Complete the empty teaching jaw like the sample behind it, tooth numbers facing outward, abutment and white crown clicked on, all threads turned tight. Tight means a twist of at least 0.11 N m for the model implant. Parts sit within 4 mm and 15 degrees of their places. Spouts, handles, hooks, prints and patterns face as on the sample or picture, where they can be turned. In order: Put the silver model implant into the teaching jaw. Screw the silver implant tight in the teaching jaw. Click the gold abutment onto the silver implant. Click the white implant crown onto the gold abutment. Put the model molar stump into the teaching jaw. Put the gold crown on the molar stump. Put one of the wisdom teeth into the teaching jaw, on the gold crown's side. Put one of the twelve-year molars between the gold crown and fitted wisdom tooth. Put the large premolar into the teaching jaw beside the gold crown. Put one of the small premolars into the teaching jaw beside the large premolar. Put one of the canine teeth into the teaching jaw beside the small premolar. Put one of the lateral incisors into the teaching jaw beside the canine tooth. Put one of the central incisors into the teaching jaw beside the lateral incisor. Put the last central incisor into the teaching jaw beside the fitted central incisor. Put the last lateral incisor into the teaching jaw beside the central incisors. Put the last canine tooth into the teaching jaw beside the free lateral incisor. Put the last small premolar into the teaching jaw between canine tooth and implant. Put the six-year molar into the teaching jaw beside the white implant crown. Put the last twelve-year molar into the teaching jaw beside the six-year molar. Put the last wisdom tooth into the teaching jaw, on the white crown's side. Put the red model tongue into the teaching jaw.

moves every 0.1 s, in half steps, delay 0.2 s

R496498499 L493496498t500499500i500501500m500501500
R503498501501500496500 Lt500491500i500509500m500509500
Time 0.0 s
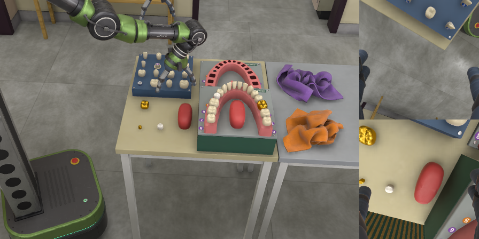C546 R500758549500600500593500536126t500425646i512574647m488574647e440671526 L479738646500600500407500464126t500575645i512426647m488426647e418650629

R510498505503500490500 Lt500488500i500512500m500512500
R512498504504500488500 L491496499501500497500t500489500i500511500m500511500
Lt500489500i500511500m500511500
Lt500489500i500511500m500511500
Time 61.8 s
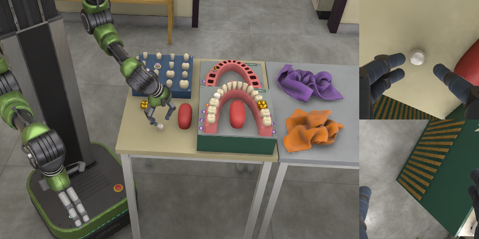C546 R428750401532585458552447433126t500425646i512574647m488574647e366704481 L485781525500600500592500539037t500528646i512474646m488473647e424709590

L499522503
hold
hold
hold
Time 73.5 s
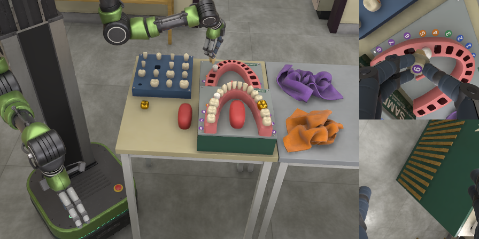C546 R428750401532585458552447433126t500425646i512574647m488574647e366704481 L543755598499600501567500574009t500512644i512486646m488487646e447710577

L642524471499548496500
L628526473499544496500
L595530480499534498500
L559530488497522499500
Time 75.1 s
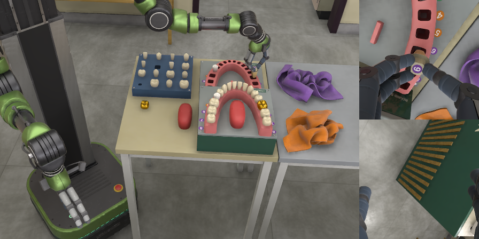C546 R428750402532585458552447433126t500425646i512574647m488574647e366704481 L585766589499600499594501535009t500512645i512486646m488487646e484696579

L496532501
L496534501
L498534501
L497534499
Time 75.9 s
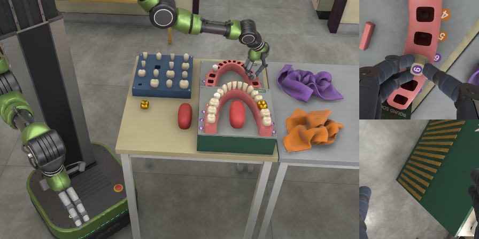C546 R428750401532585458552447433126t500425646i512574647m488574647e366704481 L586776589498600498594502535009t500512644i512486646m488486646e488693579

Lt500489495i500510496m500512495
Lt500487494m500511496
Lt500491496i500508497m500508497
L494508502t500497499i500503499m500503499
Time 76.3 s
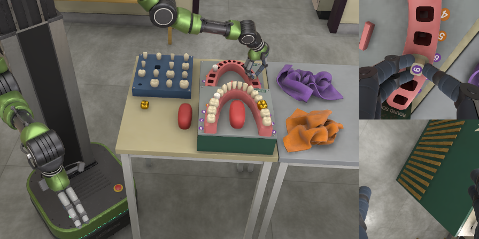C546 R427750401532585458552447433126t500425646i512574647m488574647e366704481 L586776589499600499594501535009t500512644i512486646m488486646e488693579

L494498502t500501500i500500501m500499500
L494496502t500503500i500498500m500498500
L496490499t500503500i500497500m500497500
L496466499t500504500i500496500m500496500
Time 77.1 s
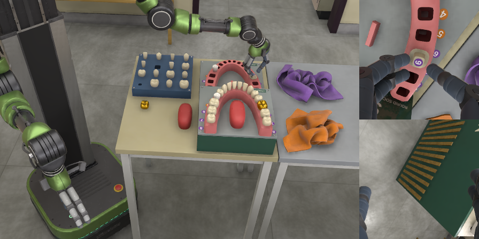C546 R428750402532585458552447433126t500425646i512574647m488574647e366705481 L585769589498600498594502535027t500522645i512477646m488478646e485695579

L448384404500506500500
L431408384500506500500t500502501
L416432372500506500500
L403458370501506502500
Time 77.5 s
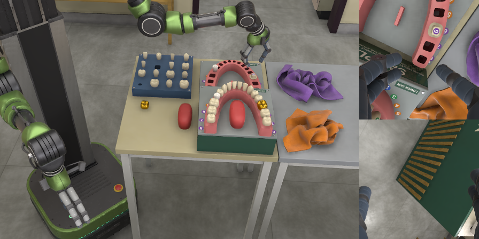C546 R428750402532585458552447433126t500425646i512574647m488574647e366704481 L579748576499600499595501531045t500532645i512469647m488469647e477700575

L391476372
L380486383499506503500
L368490393498506501500
L356492412500506500500
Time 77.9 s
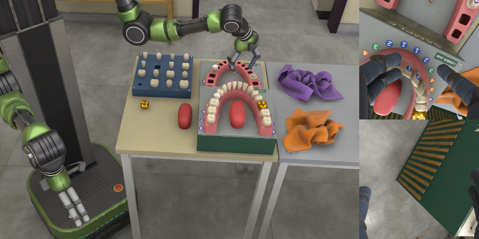C546 R428750401532585458552447433126t500425646i512574647m488574647e366704481 L562740553499600499596501528047t500533646i512469647m488469647e465705569

L347494430500506500500
L338494454
L335492474499506503500
L332492498501506502500
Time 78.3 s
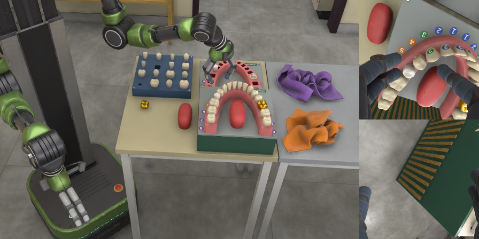C546 R428750401532585458552447433126t500425646i512574647m488574647e366704481 L537739538500600499597500525047t500533646i512469647m488469647e448709569

L333494519501506502500
L333502538501506502500
L338510553
L349532564500506500500
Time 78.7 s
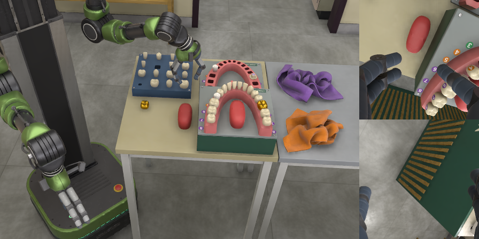C546 R428750401532585458552447433126t500425646i512574647m488574647e366704481 L507738537500600500598500521047t500533646i512469647m488469647e427710580

L363556568
L381588566501506502500
L402614559501506502500
L429636545500506500500
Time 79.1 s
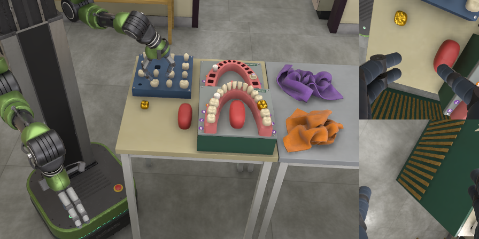C546 R428750401532585458552447433126t500425646i512574647m488574647e366704481 L481744548501600500598499518047t500533646i512469647m488469647e405702602

L450644534498506501500
L471630520
L483604512500504500500
L493562504500502500500
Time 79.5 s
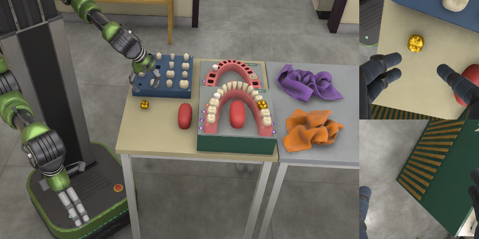C546 R428750401532585458552447433126t500425646i512574647m488574647e367704481 L469768556500600500599500515047t500533646i512469647m488469647e398693618

hold
hold
hold
L498520501500498500500
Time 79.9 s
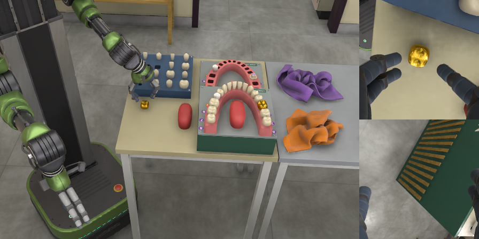C546 R428750401532585458552447433126t500425646i512574647m488574647e367704481 L468779556500600500599500514047t500533646i512469647m488469647e399694617

L498540501500496500500
L500548500
L500542500
L498526501
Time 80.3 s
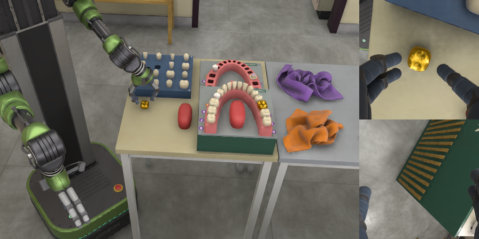C546 R428750401532585458552447433126t500425646i512574647m488574647e367704481 L468783556500600500599500515047t500533646i512469647m488469647e400695617

hold
hold
hold
L499502503t500495500i500504500m500505500
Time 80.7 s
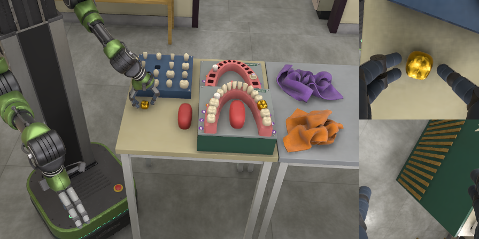C546 R428750401532585458552447433126t500425646i512574647m488574647e367704481 L468788556500600500599500515047t500533646i512469647m488469647e402696615

L501504502500502500500t500494500i500505500
Lt500494500i500505500m500505500
Lt500494500i500505500m500505500
Lt500494500i500505500m500505500
Lt500494500i500505500m500505500
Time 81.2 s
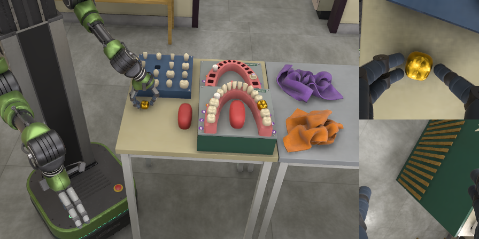C546 R428750401532585458552447433126t500425646i512574647m488574647e367704481 L468788556500600500599500515037t500528646i512473647m488473647e402696615

Lt500499500i500505500m500501500
Lt500495498i500502499m500503499
Lt500489496i500506498m500508497
Lt500483494i500510497m500513496
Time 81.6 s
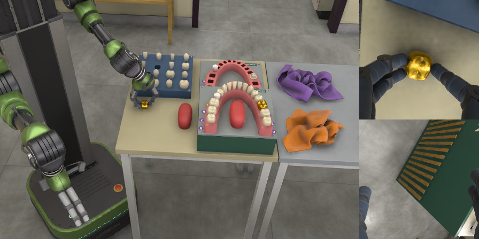C546 R428750401532585458552447433126t500425646i512574647m488574647e367704481 L468788556500600500599500514031t500524646i512477647m488476647e402696615

L499498503t500483494i500513496m500514496
L499492503
L498476501
L500456500
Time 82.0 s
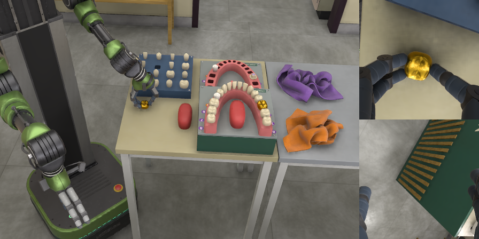C546 R428751401532585458552447433126t500425646i512574647m488574647e367704481 L468788556500600500599500514028t500522645i512477647m488476647e402696615

L503428497
L509404495500498500500
L521378487500496500500
L538364474500494500500
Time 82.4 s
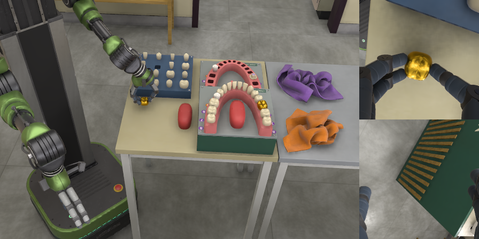C546 R428750401532585458552447433126t500425646i512574647m488574647e367704481 L468781556500600500599500515028t500521645i512477646m488477647e400695617

L561364462500494500500
L581374451500494500500
L603398444
L620420438500496500500
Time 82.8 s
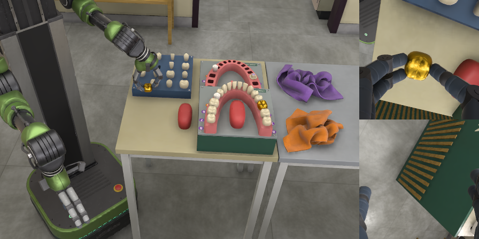C546 R428750401532585458552447433126t500425646i512574647m488574647e367704481 L474759552500600500598500518028t500521645i512477646m488477647e399696613

L638446440500494500500
L649466447
L655478460500494500500
L659484475499494498500
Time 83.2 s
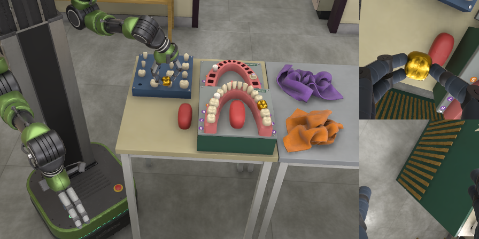C546 R428751401532585458552447433126t500425646i512574647m488574647e367704481 L495743541500600500598500521028t500521645i512477646m488477647e413707592

L659486494499494498500
L659488513501494497500
L656488536
L650488557501494497500
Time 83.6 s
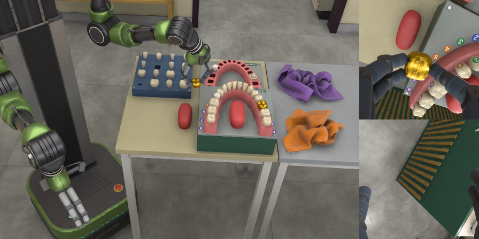C546 R428751401532585458552447433126t500425646i512574647m488574647e366704481 L519741535499600500597501524028t500521645i512477646m488477647e436711574

L641488579499494498500
L630488595499494498500
L618492612499494498500
L607498622
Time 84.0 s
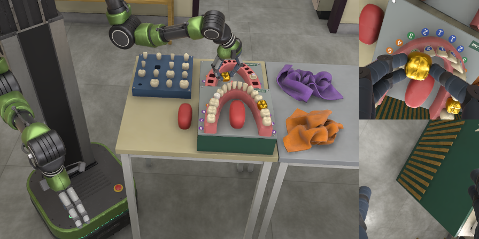C546 R428751401532585458552447433126t500425646i512574647m488574647e366704481 L547739542499600500596501527028t500521645i512477646m488477647e456708567

L594512628501494497500
L585530632501494497500
L570560626501494497500
L558586615499494498500
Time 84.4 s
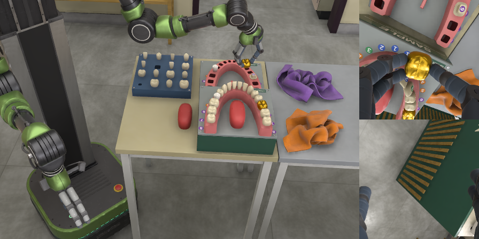C546 R428750402532585458552447433126t500425646i512574647m488574647e366704481 L571738564499600500595501530028t500521645i512477646m488477647e471703570

L539612590499494498500
L524624564
L509614533501496497500
L500588513
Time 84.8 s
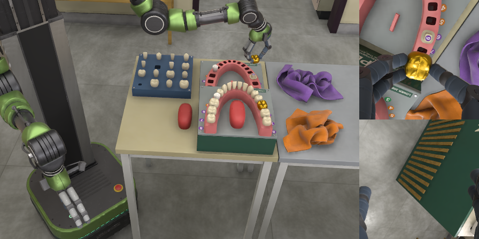C546 R428750402532585458552447433126t500425646i512574647m488574647e366704481 L583751585499600499594501534028t500521645i512477646m488477647e481698577

L494552502
L494524500
hold
hold
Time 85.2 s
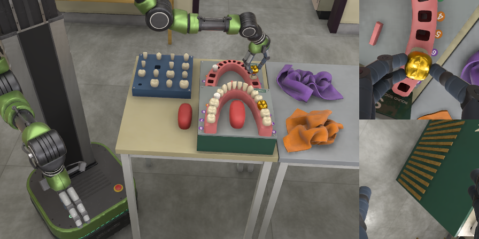C546 R428750401532585458552447433126t500425646i512574647m488574647e366704481 L585768590499600500594501535028t500521645i512477646m488477647e484696578

hold
hold
hold
L497496499
Lt500486495i500514495m500514496
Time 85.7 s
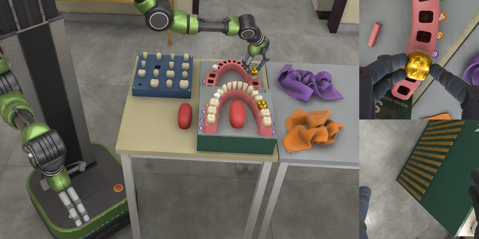C546 R428750402532585458552447433126t500425646i512574647m488574647e366704481 L585769589500600500593500535028t500521645i512477646m488477647e483696578

hold
L496496501
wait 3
L499504498
L501510496
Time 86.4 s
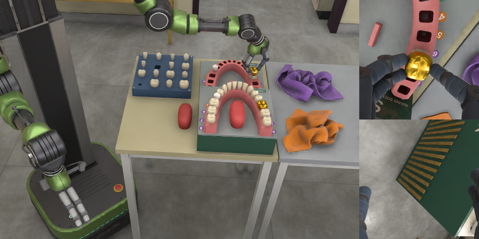C546 R428750402532585458552447433126t500425646i512574647m488574647e366704481 L585769589500600500594500535027t500522645i512478646m488477647e483696578

L501514496
L499514498
L497516499
L496516499
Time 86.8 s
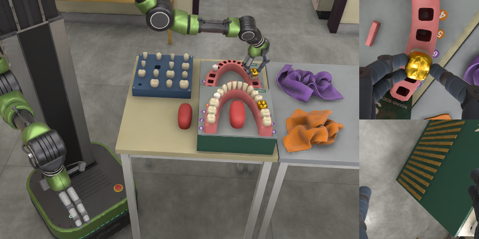C546 R428750402532585458552447433126t500425646i512574647m488574647e366704481 L585771589500600500594500535027t500522645i512478646m488477647e484696578

L496518499
L496516501
L498510501
hold
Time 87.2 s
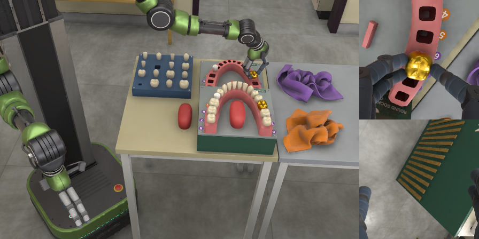C546 R428750402532585458552447433126t500425646i512574647m488574647e366704481 L585774589500600500593500535028t500522645i512478646m488477646e485695578

L498508501500498500500
hold
hold
hold
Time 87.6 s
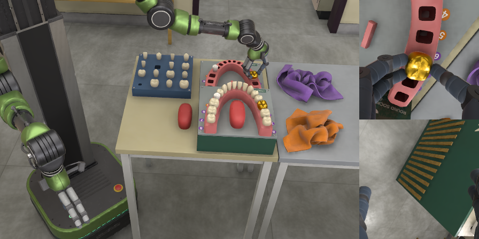C546 R428750401532585458552447433126t500425646i512574647m488574647e366704481 L585774589500600500593500536028t500522645i512478646m488477646e486695578

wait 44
Li500512496
hold
hold
hold
hold
hold
hold
hold
L494506502t500486496i500511497m500513496
L494502502t500493498i500506498m500506498
L494498502t500501500i500499500m500500501
L496496501t500501500i500498500m500498500
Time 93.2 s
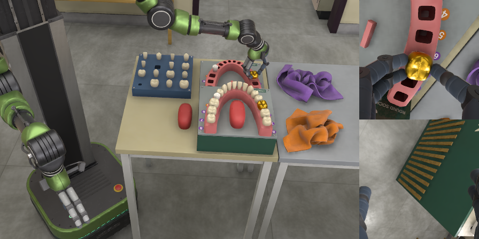C546 R428750401532585458552447433126t500425646i512574647m488574647e366704481 L585774589500600500593500536028t500522645i512478646m488477646e486695578

L496492501t500502500i500497500m500497500
L492472501500492500500t500503500i500496500m500496500
L482452504500482500500t500503500
L449440513500464500500t500504500i500498500
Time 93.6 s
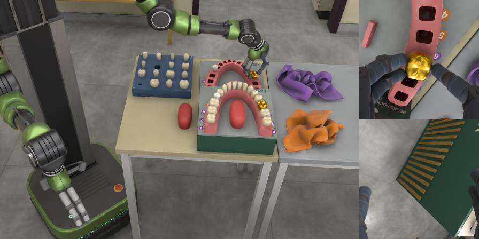C546 R428750402532585458552447433126t500425646i512574647m488574647e366704481 L585774589500600500593500536033t500525645i512476646m488475646e485695578

L413442523500450500500
L380462532500438500500i500499501m500499500
L362486536500434500500
L353508540500430500500
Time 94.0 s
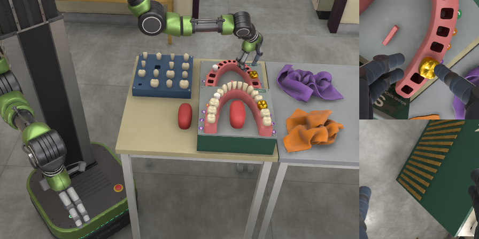C546 R428750401532585458552447433126t500425646i512574647m488574647e366704481 L576764591500600500582500557039t500529645i512473646m488473647e477700578

L353520540501430502500
L354526541501430502500
L354528541501430502500
L352530542501430502500
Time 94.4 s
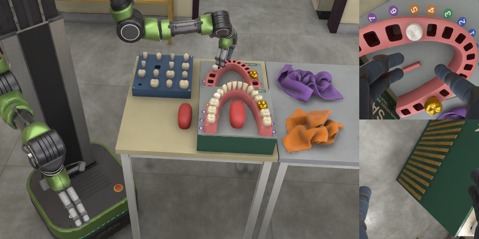C546 R428750402532585458552447433126t500425646i512574647m488574647e366704481 L550765598501600500552500585040t500529645i512472647m488472647e457708577

L355530539501432502500
L366532535501438502500
L386534531501446502500
L419536523501460502500
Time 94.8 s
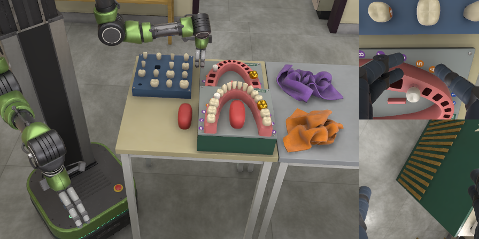C546 R428750401532585458552447433126t500425646i512574647m488574647e366704481 L525771605501600500512500599040t500529645i512472647m488472647e439711576

L452536514501474502500
L479526505
hold
L498504501
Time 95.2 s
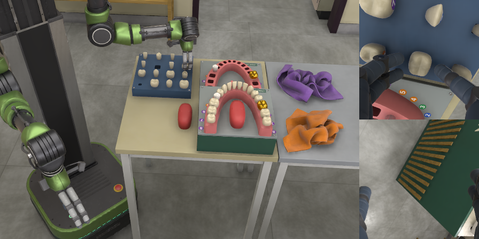C546 R428750401532585458552447433126t500425646i512574647m488574647e366704481 L511777609500600500489500599040t500529645i512472647m488472647e429711575

hold
hold
hold
hold
hold
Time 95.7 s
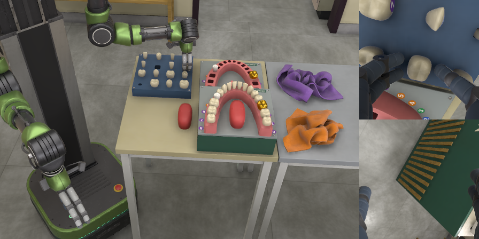C546 R428750401532585458552447433126t500425646i512574647m488574647e366704481 L511778609500600500488500599040t500529645i512472647m488472647e429711575

L499500503
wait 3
L500500500t500496500i500504500m500504500
L500502500t500495500i500505500m500505500
Lt500495500i500505500m500505500
Lt500495500i500505500m500505500
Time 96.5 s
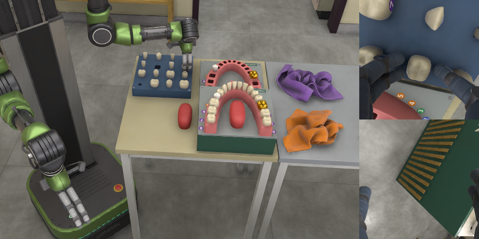C546 R428750401532585458552447433126t500425646i512574647m488574647e366704481 L511778609500600500488500599037t500528645i512474647m488473647e429711575

Lt500495500i500505500m500505500
Lt500495500i500505500m500505500
Lt500501500i500505500m500501500
Lt500497499i500503499m500503499
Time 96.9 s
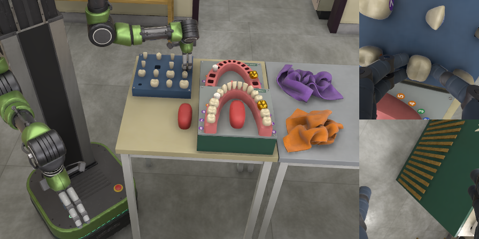C546 R428750401532585458552447433126t500425646i512574647m488574647e366704481 L511779609500600500488500599026t500522646i512479647m488478647e430711575

Lt500489496i500507497m500508497
Lt500482493i500511496m500512496
L499498503t500486495i500509497m500510497
L498492501
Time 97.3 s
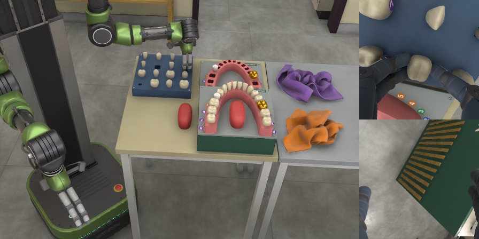C546 R428750401532585458552447433126t500425646i512574647m488574647e366704481 L511779609500600500488500599024t500521645i512481646m488480646e430711575

L498480501t500488496
L498464501
L500436500499502498500
L509414497500508500500
